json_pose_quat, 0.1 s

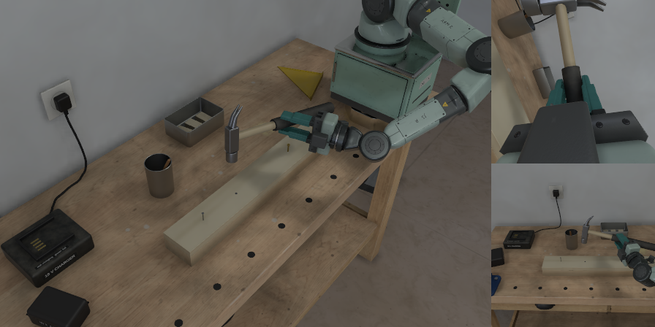R 468 -30 1090, 33 -94 4, -12 0 99, 31. Camera 1289 535 1840, -57 -48 -67, -65 76 1
{"arm": {"position": [0.468, -0.030, 1.090], "rotation": [0.704, 0.687, 0.079, 0.161], "gripper": 0.031}}

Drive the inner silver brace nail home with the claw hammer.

{"arm": {"position": [0.468, -0.030, 1.091], "rotation": [0.709, 0.682, 0.076, 0.164], "gripper": 0.000}}
